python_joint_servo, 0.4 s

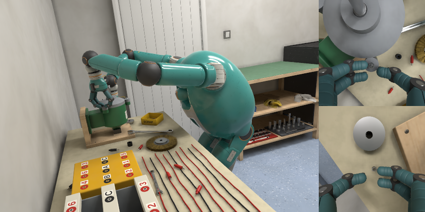R joints 128 61 -105 102 105 -68 -5, 516 -152 829, -1 0 -100, 39 92 -1, 18, tips 0 -18 130, 12 17 130, -12 17 130. L joints 123 48 -69 71 -76 100 -168, 580 84 983, -6 -11 -99, -75 66 -2, 14, tips 0 17 130, 12 -15 131, -12 -14 131. Torso joints 374. Base. Camera 578 1176 1282, -23 -93 -29, -96 27 -12
right.servo_j([2.240, 1.070, -1.836, 1.777, 1.827, -1.195, -0.094])
right.gripper.move(0.018)
right.move_thumb(0.000, -0.018, 0.130)
right.move_index(0.012, 0.017, 0.130)
right.move_middle(-0.012, 0.017, 0.130)
left.servo_j([2.141, 0.838, -1.205, 1.248, -1.319, 1.747, -2.924])
left.gripper.move(0.014)
left.move_thumb(0.000, 0.017, 0.130)
left.move_index(0.012, -0.015, 0.131)
left.move_middle(-0.012, -0.014, 0.131)
torso.move(0.374)
base.move(0.000, 0.000, 0.000)

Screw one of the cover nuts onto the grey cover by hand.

left.servo_j([2.160, 0.857, -1.237, 1.267, -1.284, 1.729, -2.188])
left.gripper.move(0.012)
left.move_thumb(0.000, 0.015, 0.129)
left.move_index(0.012, -0.014, 0.131)
